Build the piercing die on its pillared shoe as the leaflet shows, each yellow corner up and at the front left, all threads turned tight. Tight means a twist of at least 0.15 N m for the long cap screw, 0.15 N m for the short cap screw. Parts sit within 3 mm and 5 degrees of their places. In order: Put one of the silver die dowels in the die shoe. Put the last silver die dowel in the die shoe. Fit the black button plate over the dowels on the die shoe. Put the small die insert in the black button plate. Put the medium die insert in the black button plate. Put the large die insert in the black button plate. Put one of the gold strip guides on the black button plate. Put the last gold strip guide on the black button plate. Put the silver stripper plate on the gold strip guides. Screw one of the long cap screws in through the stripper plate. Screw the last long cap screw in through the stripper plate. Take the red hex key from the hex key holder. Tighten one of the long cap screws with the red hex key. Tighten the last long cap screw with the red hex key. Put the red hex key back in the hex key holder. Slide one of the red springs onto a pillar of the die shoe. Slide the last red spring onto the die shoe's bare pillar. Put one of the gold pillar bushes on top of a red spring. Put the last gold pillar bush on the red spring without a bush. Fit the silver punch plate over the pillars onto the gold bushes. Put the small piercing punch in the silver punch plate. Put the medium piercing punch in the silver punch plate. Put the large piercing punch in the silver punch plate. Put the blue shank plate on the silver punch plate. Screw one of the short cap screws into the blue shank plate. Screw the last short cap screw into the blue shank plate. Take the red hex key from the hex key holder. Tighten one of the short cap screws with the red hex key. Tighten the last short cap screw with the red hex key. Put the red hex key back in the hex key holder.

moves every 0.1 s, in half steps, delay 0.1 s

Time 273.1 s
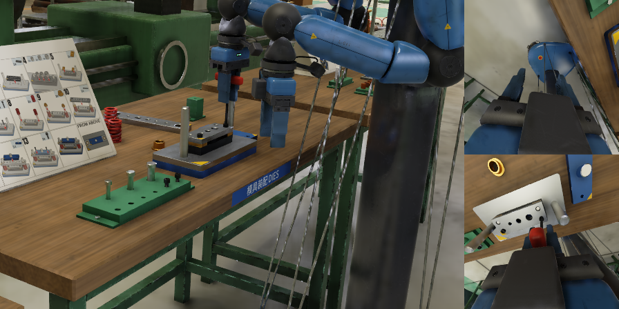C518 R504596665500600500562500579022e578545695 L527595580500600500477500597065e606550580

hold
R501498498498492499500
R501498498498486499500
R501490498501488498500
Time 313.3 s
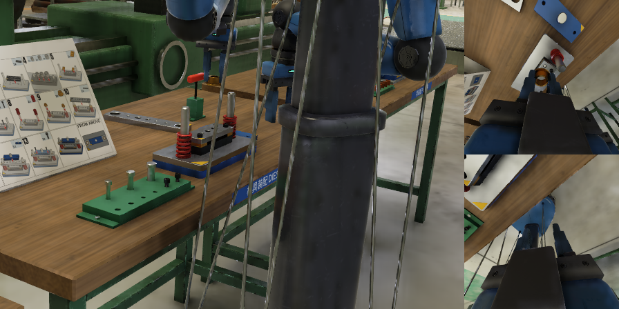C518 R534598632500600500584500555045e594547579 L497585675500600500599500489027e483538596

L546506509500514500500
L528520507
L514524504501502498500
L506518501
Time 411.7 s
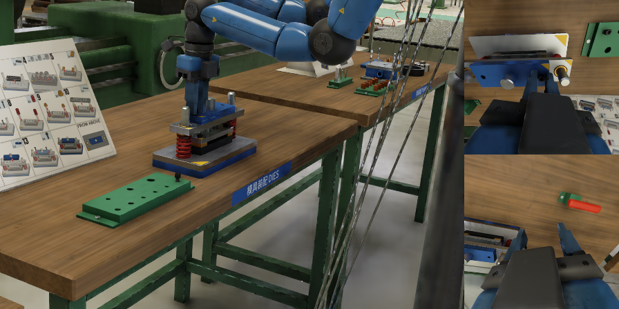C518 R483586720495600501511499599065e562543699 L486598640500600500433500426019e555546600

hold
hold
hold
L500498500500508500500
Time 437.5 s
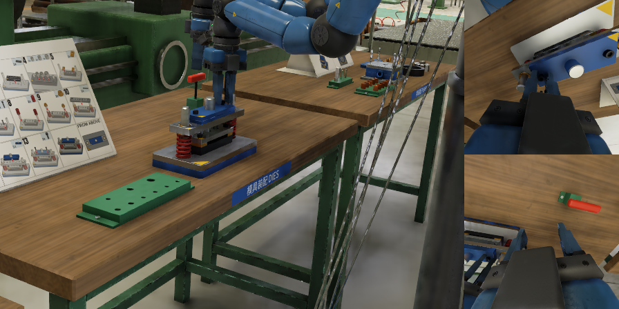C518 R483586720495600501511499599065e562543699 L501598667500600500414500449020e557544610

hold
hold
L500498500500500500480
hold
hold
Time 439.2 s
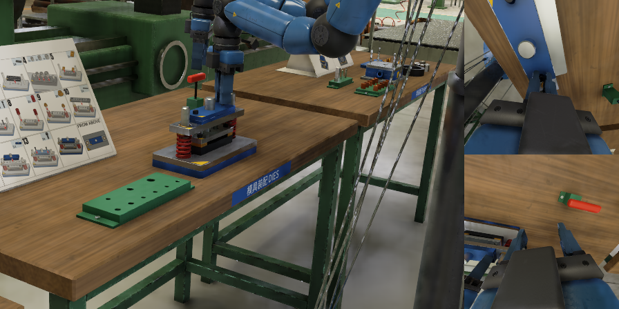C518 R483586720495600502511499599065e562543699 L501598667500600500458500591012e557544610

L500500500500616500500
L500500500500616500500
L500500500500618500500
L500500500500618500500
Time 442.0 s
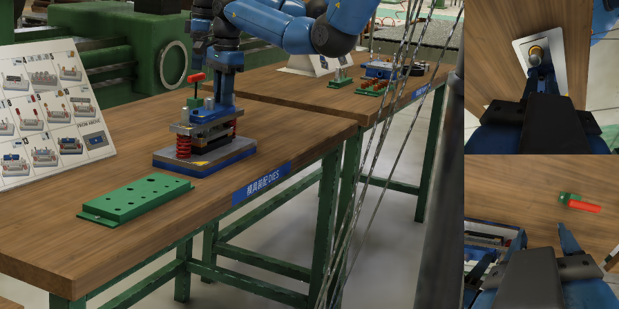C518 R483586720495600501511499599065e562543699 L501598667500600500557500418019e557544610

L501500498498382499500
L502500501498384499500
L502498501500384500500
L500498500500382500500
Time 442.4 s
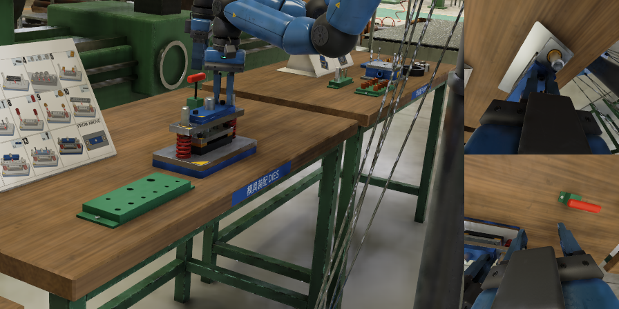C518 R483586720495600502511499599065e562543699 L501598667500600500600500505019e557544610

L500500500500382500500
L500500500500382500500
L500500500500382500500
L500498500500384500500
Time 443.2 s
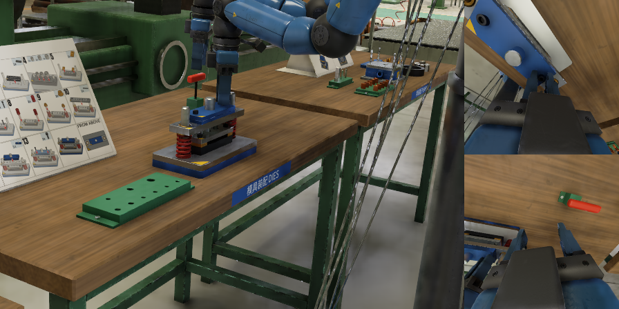C518 R483586720495600501511499599065e562543699 L501598667500600500473500596019e557544610

L500500500500382500500
L500500500500384500500
L500498500500384500500
L500498500500382500500
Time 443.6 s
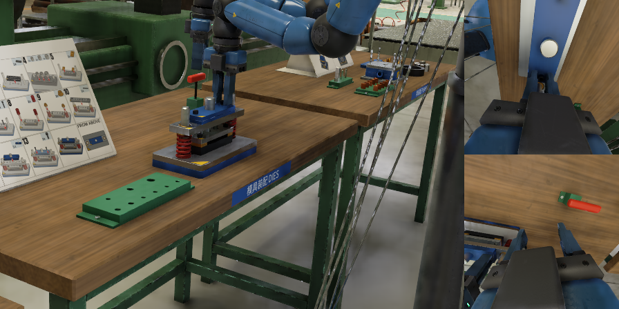C518 R483586720495600501511499599065e562543699 L501598667500600500408500539019e557544610

L502500501500382500500
L502500501500390500500
L500498500500432500500
hold
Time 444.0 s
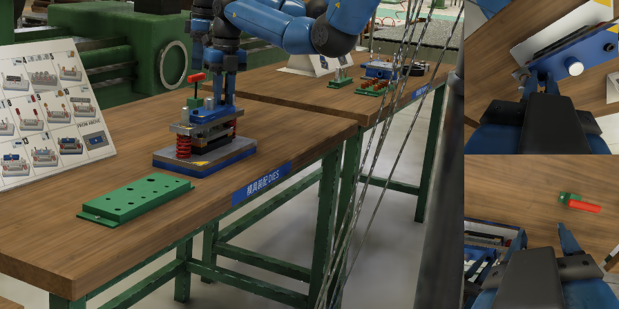C518 R483586720495600501511499599065e562543699 L501598667500600500407500463019e557544610

hold
L501500498500500500500
hold
L500500500500500500481
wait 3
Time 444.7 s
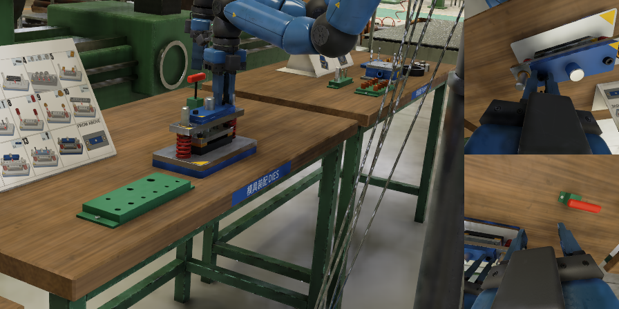C518 R483586720495600501511499599065e562543699 L501598667500600500416500446019e557544610

hold
hold
L500500500500508500500
L500500500500550500500
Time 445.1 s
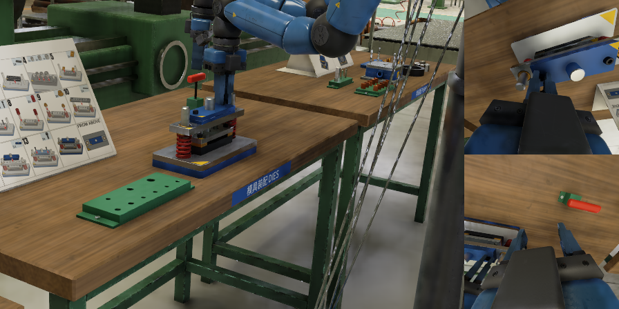C518 R483586720495600501511499599065e562543699 L501598667500600500416500446012e557544610

L500500500500594500500
L500500500500612500500
L500500500502616501500
L500500500502618501500
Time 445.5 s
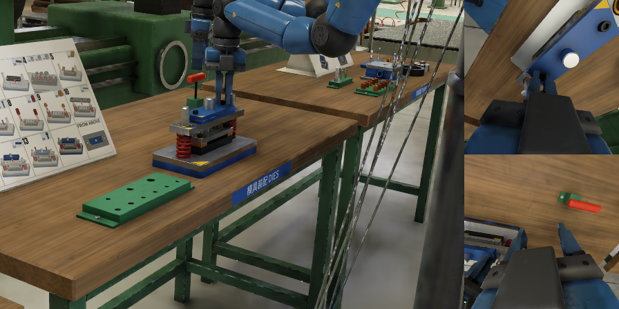C518 R483586720495600501511499599065e562543699 L501598667500600500400500502012e557544610

L500500500500618500500
L500500500500618500500
L500500500500618500500
L500500500500616500500
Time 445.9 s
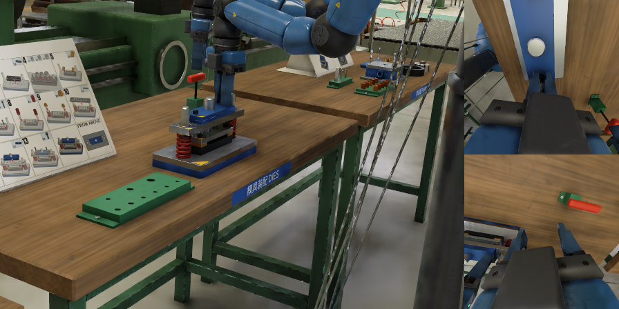C518 R483586720495600502511499599065e562543699 L501598667500600500439500579012e557544610

L500500500500616500500
L500500500500618500500
L500500500500618500500
L500500500500618500500
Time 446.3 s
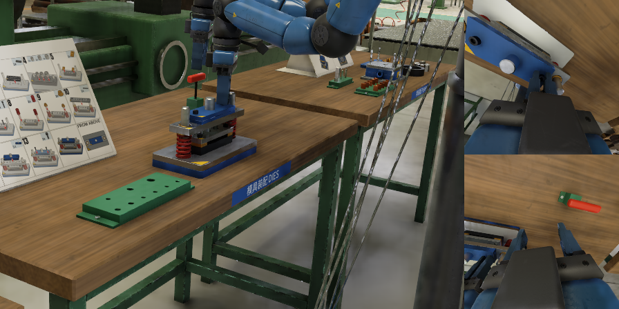C518 R483586720495600501511499599065e562543699 L501598667500600500513500599012e557544610

L500500500500618500500
L500500500500616500500
L500500500500618500500
L500500500501618498500
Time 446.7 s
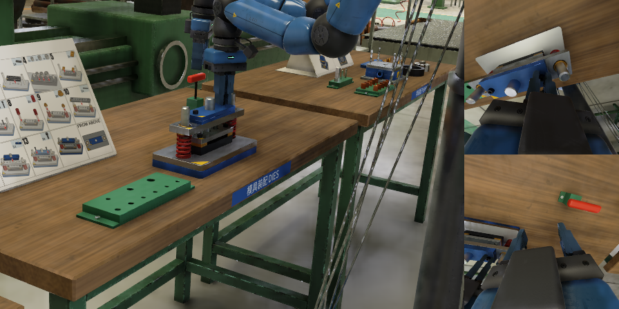C518 R483586720495600501511499599065e562543699 L501598667500600500591500542012e557544610

L500500500501618498500
L500500500500616500500
L500500500502616501500
L500500500502618501500
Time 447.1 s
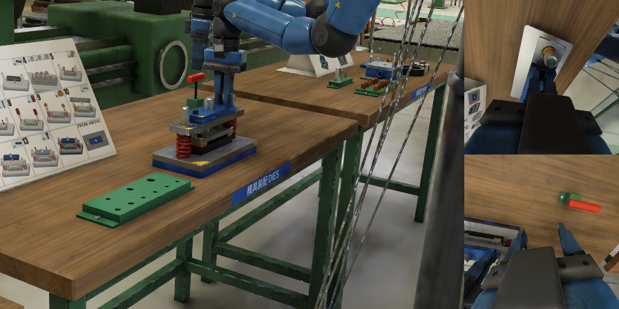C518 R483586720495600502511499599065e562543699 L501598667500600500590500455012e557544610

L500500500500618500500
L500500500500618500500
L500500500500618500500
L500500500500618500500
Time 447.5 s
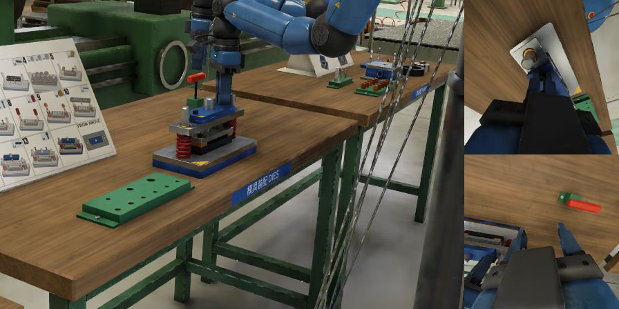C518 R483586720495600502511499599065e562543699 L501598667500600500532500405012e557544610

L500500500502608501510
L500500500502566501508
L500500500500524500500
hold
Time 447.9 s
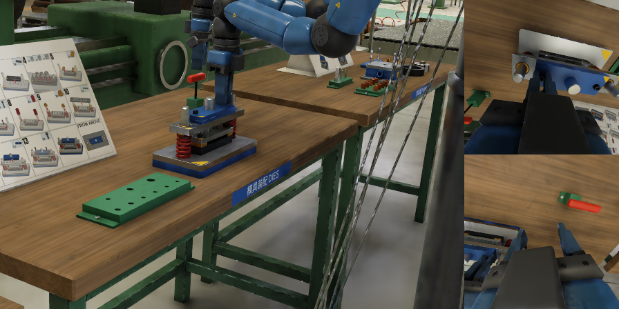C518 R483586720495600501511499599065e562543699 L501598667500600500450500413018e557544610

L500498500500492500500
L501498498500450500500
L501500498500404500500
L500500500500386500500
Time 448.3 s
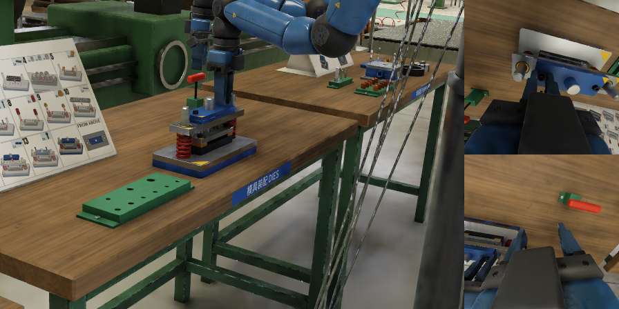C518 R483586720495600501511499599065e562543699 L501598667500600500462500407020e557544610

L500500500500384500500
L500500500500382500500
L500500500500382500500
L500498500500382500500
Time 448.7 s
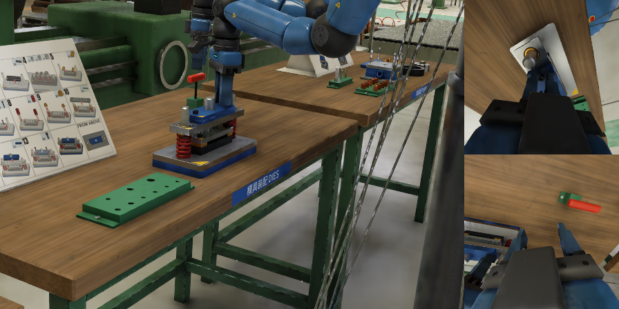C518 R483586720495600501511499599065e562543699 L501598667500600500548500412020e557544610

L502498501500382500500
L503500499500382500500
L501500498498384499500
L500500500498384499500
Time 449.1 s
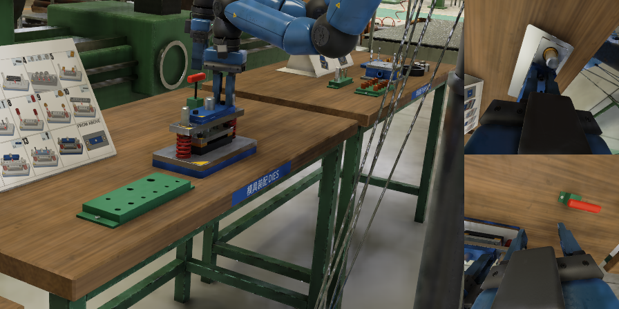C518 R483586720495600501511499599065e562543699 L501598667500600500599500483020e557544610

L500500500500382500500
L500500500500382500500
L500498500500382500500
L500498500500382500500
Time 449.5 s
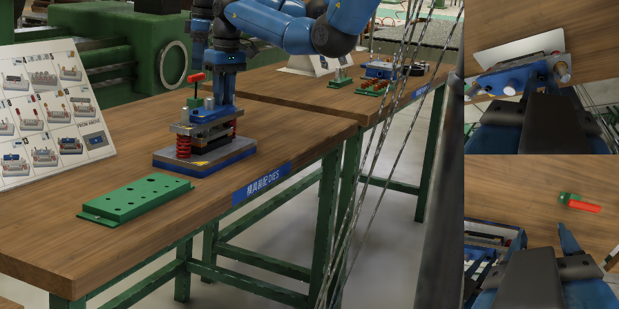C518 R483586720495600501511499599065e562543699 L501598667500600500575500566020e557544610

L500500500500384500500
L500500500500384500500
L500498500500382500500
L501498498500382500500
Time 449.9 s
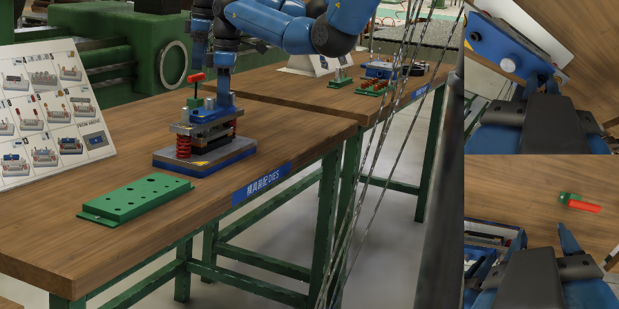C518 R483586720495600501511499599065e562543699 L501598667500600500506500600020e557544610

L501500498500384500500
L500500500500384500500
L500500500500382500500
L502500501500382500500
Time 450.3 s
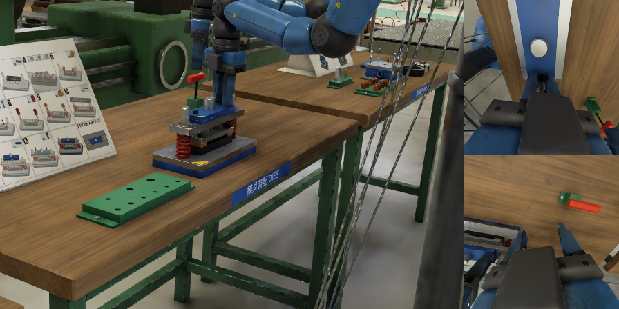C518 R483586720495600501511499599065e562543699 L501598667500600500419500559020e557544610

L502500501500382500500
L500500500500382500500
L500498500500392500500
L501498498500434500500
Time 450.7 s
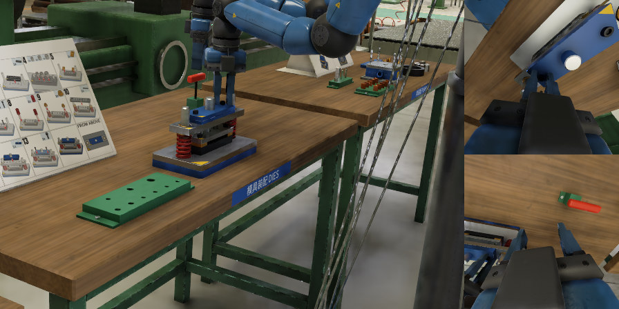C518 R483586720495600501511499599065e562543699 L501598667500600500404500473020e557544610

L501500498500476500500
L500500500
hold
L500500500500502500480
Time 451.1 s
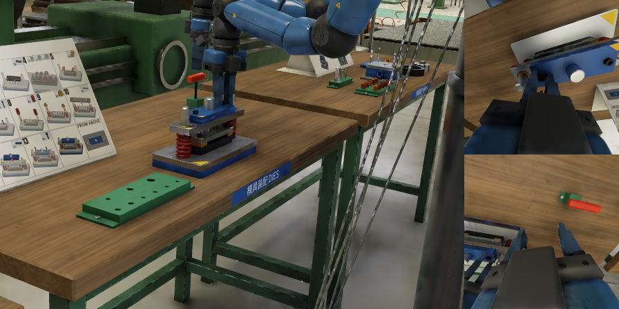C518 R483586720495600501511499599065e562543699 L501598667500600500416500445020e557544610

hold
hold
hold
hold
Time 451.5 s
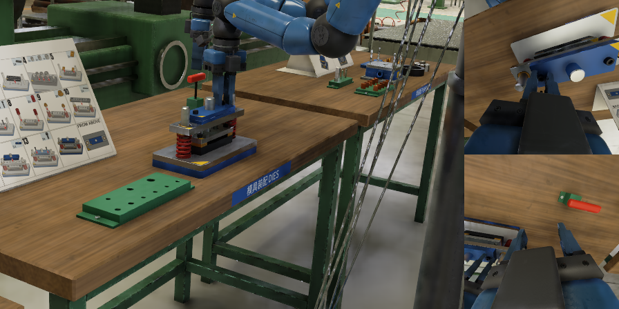C518 R483586720495600501511499599065e562543699 L501598667500600500416500446014e557544610

hold
L500498500500508500500
L500498500500550500500
L500498500500594500500
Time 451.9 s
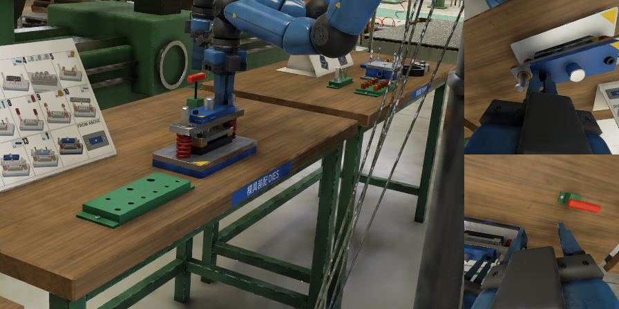C518 R483586720495600501511499599065e562543699 L501598667500600500415500448012e557544610

L500498500500612500500
L500498500500616500500
L500498500500618500500
L500498500502618501500
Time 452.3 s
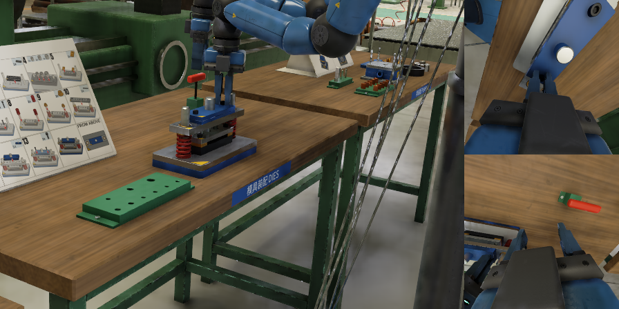C518 R483586720495600501511499599065e562543699 L501598667500600500403500524012e557544610

L500498500502618501500
L500498500500618500500
L500498500500616500500
L500498500500616500500
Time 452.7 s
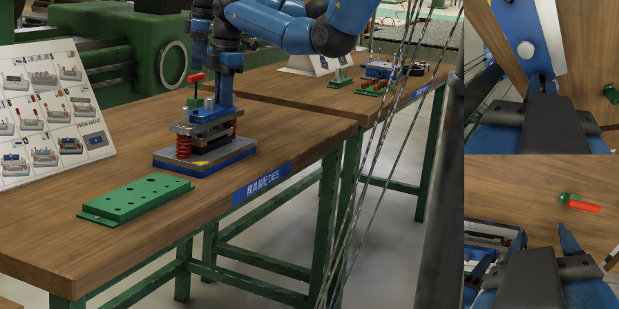C518 R483586720495600501511499599065e562543699 L501598667500600500459500591012e557544610

L500498500500618500500
L500498500500618500500
L500498500500618500500
L500498500502618501500
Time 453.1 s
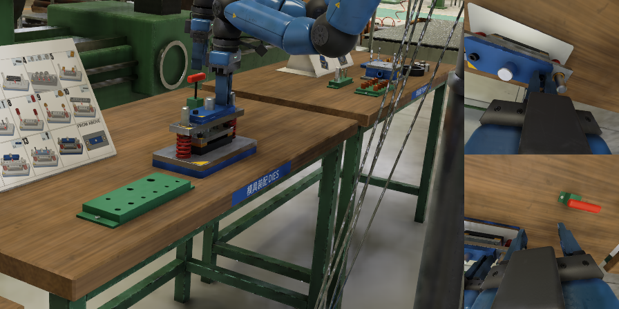C518 R483586720495600501511499599065e562543699 L501599667500600500545500589012e557544610

L500498500502616501500
L500498500500616500500
L500498500500618500500
L501498498500618500500
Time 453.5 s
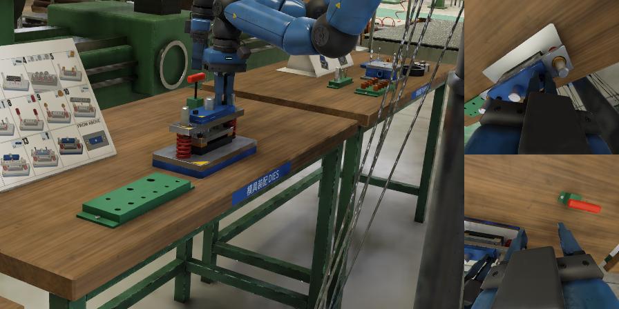C518 R483586720495600501511499599065e562543699 L501599667500600500598500521012e557544610

L500498500500618500500
L500498500500618500500
L500498500500616500500
L500498500500616500500
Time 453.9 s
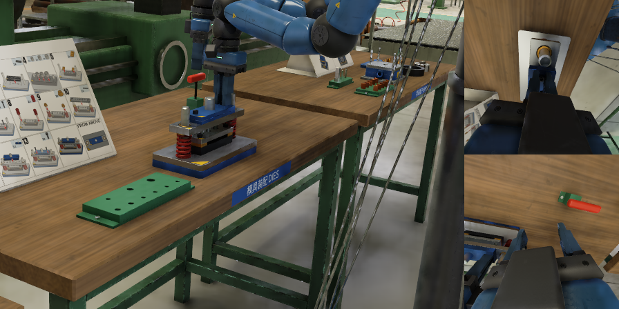C518 R483586720495600501511499599065e562543699 L501599667500600500584500445012e557544610

L500498500500618500500
L500498500500618500500
L500498500500618500500
L500498500502610501500
